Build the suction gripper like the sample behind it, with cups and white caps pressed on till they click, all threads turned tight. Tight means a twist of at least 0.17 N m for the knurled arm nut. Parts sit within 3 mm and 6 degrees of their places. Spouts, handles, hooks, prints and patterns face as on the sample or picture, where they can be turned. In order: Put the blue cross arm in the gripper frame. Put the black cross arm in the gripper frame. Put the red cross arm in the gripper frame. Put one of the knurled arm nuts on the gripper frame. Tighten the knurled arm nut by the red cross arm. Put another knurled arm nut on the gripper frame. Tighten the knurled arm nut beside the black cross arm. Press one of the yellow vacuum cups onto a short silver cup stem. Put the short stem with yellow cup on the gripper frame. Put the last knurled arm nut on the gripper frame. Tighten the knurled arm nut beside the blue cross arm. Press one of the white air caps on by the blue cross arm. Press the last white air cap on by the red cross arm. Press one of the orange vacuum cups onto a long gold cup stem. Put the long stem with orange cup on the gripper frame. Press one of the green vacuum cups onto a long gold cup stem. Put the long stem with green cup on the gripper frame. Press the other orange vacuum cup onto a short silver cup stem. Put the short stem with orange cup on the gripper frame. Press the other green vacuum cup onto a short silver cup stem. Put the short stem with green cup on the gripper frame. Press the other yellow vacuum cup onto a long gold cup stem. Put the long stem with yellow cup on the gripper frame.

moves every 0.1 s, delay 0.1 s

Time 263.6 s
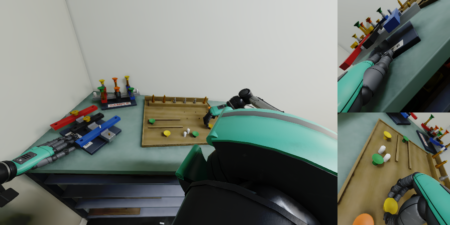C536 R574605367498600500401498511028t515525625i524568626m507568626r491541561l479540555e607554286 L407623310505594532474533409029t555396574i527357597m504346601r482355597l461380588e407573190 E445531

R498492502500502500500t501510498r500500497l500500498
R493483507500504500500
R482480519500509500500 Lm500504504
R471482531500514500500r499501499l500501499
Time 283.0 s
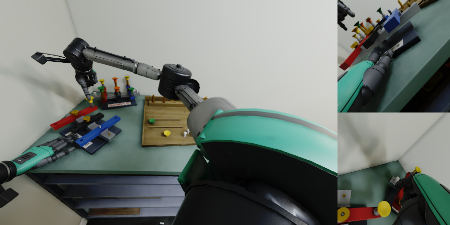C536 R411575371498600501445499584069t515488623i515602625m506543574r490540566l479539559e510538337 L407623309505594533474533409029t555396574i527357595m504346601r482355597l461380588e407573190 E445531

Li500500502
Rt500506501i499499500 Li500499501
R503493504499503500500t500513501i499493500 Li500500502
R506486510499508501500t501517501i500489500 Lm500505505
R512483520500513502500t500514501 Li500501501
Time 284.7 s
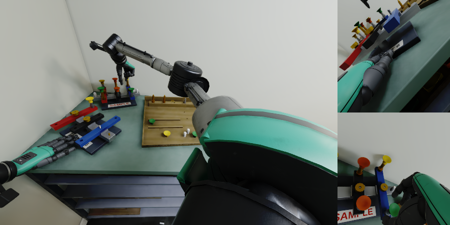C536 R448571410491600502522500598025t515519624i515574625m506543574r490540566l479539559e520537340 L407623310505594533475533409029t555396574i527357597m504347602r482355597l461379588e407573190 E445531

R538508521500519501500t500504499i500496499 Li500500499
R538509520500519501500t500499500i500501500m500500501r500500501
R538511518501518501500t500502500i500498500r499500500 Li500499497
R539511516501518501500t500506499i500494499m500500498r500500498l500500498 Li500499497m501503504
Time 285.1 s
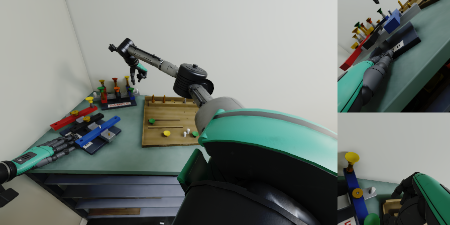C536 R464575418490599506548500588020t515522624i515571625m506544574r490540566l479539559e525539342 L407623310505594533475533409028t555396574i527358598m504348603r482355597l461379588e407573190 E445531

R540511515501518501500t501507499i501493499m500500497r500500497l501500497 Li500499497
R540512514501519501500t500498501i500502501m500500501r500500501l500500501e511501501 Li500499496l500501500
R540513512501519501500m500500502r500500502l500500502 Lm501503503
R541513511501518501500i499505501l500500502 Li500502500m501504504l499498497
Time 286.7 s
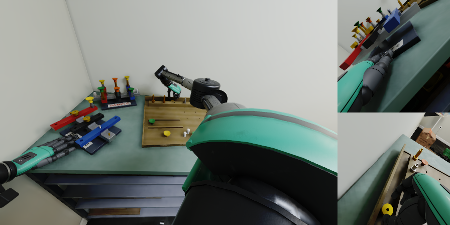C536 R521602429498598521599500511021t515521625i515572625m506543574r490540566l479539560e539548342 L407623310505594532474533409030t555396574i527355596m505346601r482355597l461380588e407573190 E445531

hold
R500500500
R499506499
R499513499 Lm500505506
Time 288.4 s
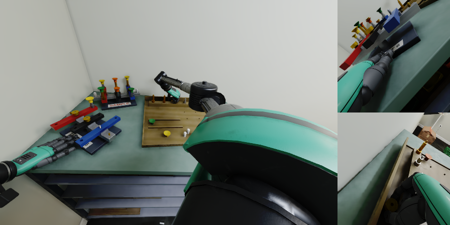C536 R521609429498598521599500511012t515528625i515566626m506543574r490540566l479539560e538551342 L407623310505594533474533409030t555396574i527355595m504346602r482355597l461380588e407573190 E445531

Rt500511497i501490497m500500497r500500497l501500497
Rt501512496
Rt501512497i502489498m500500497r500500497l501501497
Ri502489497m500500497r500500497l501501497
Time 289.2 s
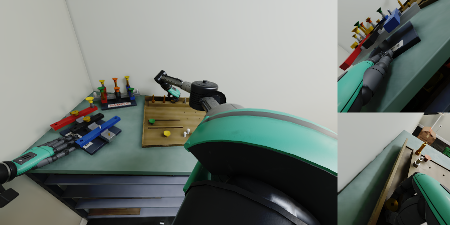C536 R521605429498598521599500512010t515530624i516565625m506544567r490540560l479540554e539549342 L407623310505594533474533409030t555396574i527355595m504347602r482355597l461379588e407573190 E445531

R494456492500490500500m500500497r500501497l500501498 Lm500505506
R487456484500486500500
R478465474500483500500
R472474467500481500500m500501498r499501499l500501499
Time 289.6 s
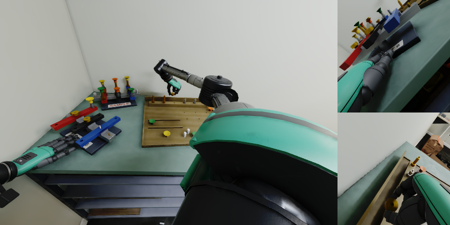C536 R515588422494598520595500530010t515530624i516565625m506544565r490541557l479541552e550544341 L406623310505594533474533409030t555396574i527355595m504347602r482355597l461379588e407573190 E445531

R469481464499481500500 Lm501505505
R467486463499481500500
R465489462499481500500t502511497r500502499
R465492461499481500500
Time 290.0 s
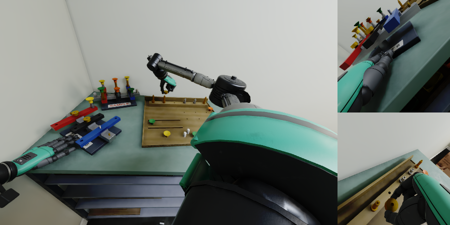C536 R502581407489598518584499555010t515530624i516565625m506545563r490542556l478542551e558543339 L407623310505594533475533409030t555396574i527355595m505346602r482355597l461379588e407573190 E445531

R465494461499481500500
R466497461499480500500 Ll500501501
R465498461499480501500e501496500 Lm500505506l499498497
R465499461499481501500
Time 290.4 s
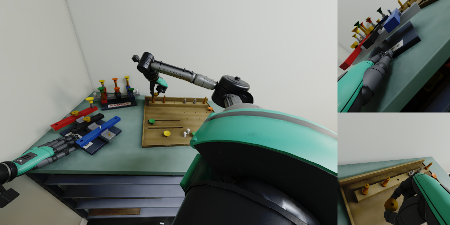C536 R487579391485598514565499576011t516529624i516565625m506545563r490543556l478542551e559542339 L406623310505594533475533409030t555396574i527355595m505346602r482355597l461380589e407573190 E445531

R465498461499481500500
R466500461499481500500 Lm500505505
R466501462499481500500 Lm500504504
R466502462500481500500
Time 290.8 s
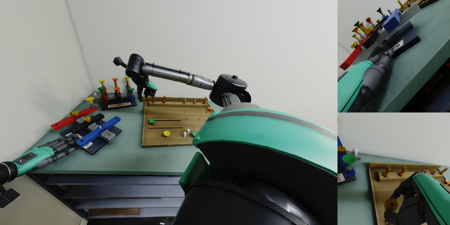C536 R473579374481598509542500591011t516529624i516565625m506545563r490543556l478542551e556542340 L406624310505594533475533409030t555396574i527355595m504346602r482355597l460379588e407573190 E445531

R466502461500481500500 Lm500505505
R466503461499481500500e484498504 Lm500506506
R466503462499481501500e483498504
R466503462500481501500e479499503
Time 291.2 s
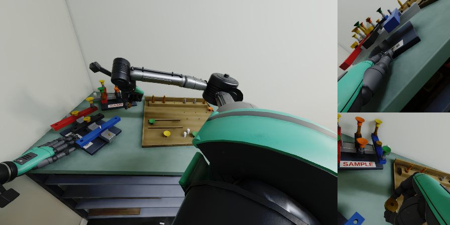C536 R459580357480598503516500599011t516529624i516565625m506545563r490543556l478542551e549541341 L407623310505594533474533409030t555396574i527355595m504347602r482355597l460379588e407573190 E445531

R465505462500481500500e479501504
R465505462499481500500e477500503
R467508463499481500500e476503502 Lm500505506
R472506469500484501500e481502501
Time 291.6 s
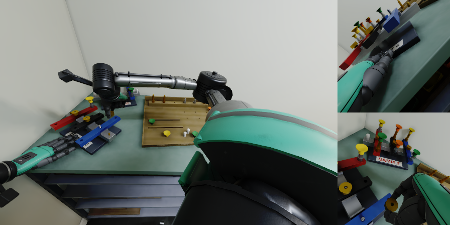C536 R444582341480598497488500599011t516529624i516565625m506545563r490543556l478542551e539542342 L407623310505594533474533409030t555396574i527355595m504347602r482355597l460379588e407573190 E445531

R480508477500488500500
R489504488500493500500
R496501496 Ll500501501
Ll500498497
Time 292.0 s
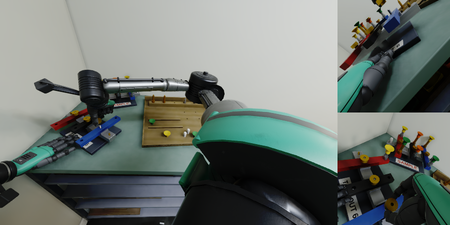C536 R439585335480598495477500597011t516529624i516565625m506545563r490543556l478542551e534543342 L407623310505594533474533409030t555396574i527355595m504347602r482355597l461380589e407573190 E445531

hold
Lm500505505
R500502501
R500504502
R501506502
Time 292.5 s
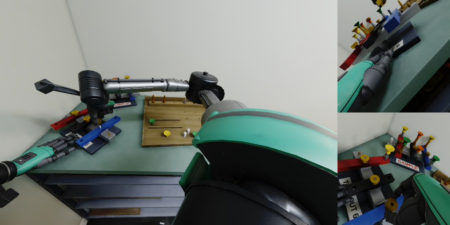C536 R439585335480598495477500597011t516529624i516565625m506545563r490543556l478542551e535543342 L407623310505594533474533409030t555396574i527355595m504347602r482355597l461379588e407573190 E445531

R501505502
R500505502 Lm500506506
R500506501
R500506500
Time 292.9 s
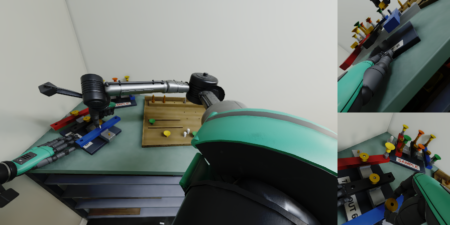C536 R439588336480598495477500597011t516529624i516565625m506545563r490543556l478542551e535544342 L407623310505594533474533409030t555396574i527355595m504347602r482355597l461379588e407573190 E445531

R500506500
R500506500
R500506500
R500505500
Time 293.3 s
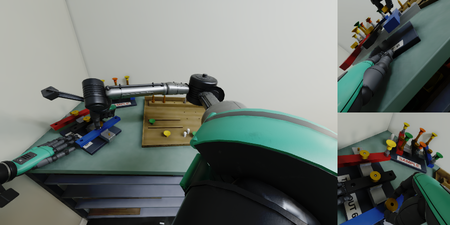C536 R439590336480598495477500597011t516529624i516565625m506545563r490543556l478542551e535545342 L407623310505594533474533409030t555396574i527355595m504347602r482355597l461379588e407573190 E445531

R500504500
R500502500t499511497
Lm500506506
hold
Lm500506507l500501501
Rt500506499i501494499 L500507498495500500500l499498497
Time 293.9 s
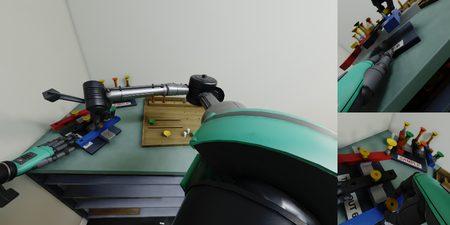C536 R439591336480598496477500597010t516530624i516565625m506545563r490543556l478542551e535545342 L407623310505594533474533409030t555396574i527355595m504347602r482355597l461379588e407573190 E445531

Rt500501500i500499500 L500517495490500501500
R500501500500500500500t500499500i500501500 L501523494488500502500i500501501m500507508
R500501501t500498500i500501500 L501522495489501501500i500502502m500509510r500502502
Rt500497500i500501500 Li500504506m500510512r501505506
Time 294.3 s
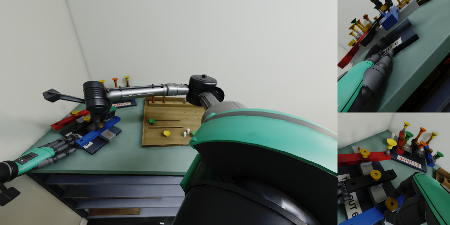C536 R438591336480598496477499597012t516529624i515568626m506545563r490543556l478542551e535545343 L406625309504596528475528408035t555396574i527350589m504340593r482350591l460379588e406572192 E445531

Rt500496500i500501500 Li500505507m501511514r501506507
Rt500494500i500504500m500499504r500499502l500499502 L502517498m501515518r501506507
Ri500505500m500500506r500498506l501497503 Li500508510m501516520r501507509
Ri500503500m500500506r500498504l500498505 Li501508511m501517521r501508510
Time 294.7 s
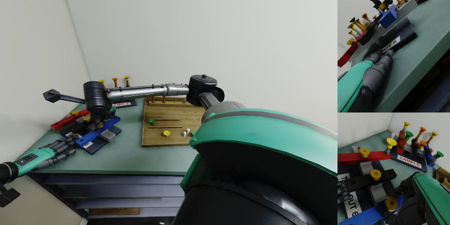C536 R439591336480598496477499597018t515524624i515571626m506544565r490543557l478541552e535545343 L406625309505596529474529408036t555396574i527350588m504339592r482349589l460379588e407573192 E445531

R498501503i499500500m500500506r500497504l500499503 Li501510513m501518521r501508511
R497501503i500499500m500499505r500498504l500500502 Li500512514m501519521r501509511
Ri500499500m500499504l501500502 Li500513514m501519521r501509511
Rm500500502 Li500513514m501520520r501510512
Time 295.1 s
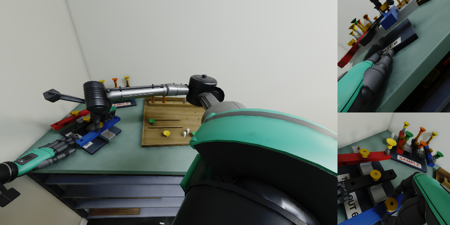C536 R438591336480598496477499597021t515522624i515572626m506543572r490539563l478539556e534545343 L406625309505595530475530408034t555396574i527352591m504342596r482352593l460379588e406573192 E445531

Rm500500501r500500502 Lm501520520r502510511
R499500502l500500502 Li501512512m501520520r502511512
R499496502r500501501 Li501512512m501522520r502511512
R498490502r500501501l500500502 Li501512512m502522520r502512512l500498497
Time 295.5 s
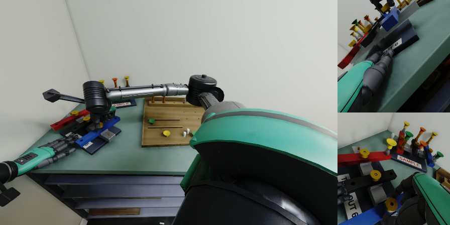C536 R438591336480598496477499597021t515522624i515572626m507543574r490539565l479539558e535545343 L406624309505595530475530408032t555396574i527354593m504343598r482353595l460379588e406573192 E445531

R498487501 Li500515514m502523521r502512512l500501501
R498487501 Li500514514m502524520l500498497
R498492501 Li501511512m501524520r502511511
R498497502 Li501511512m501524520
